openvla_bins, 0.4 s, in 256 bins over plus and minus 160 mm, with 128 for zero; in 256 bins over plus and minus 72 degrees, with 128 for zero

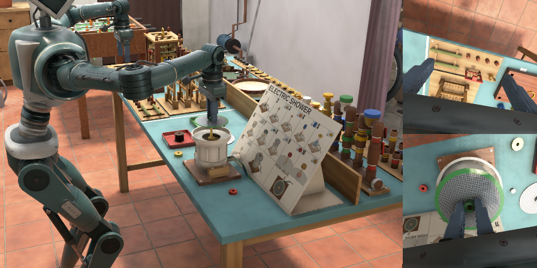R 35 -57 1582, 1 91 42, -41 -38 83, 17. L -334 -335 2085, 0 91 41, -39 -37 84, 110. Base. Camera 791, 0 -91 -41

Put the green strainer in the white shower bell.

128 143 134 128 128 128 0 128 128 128 128 128 128 255 128 128 128
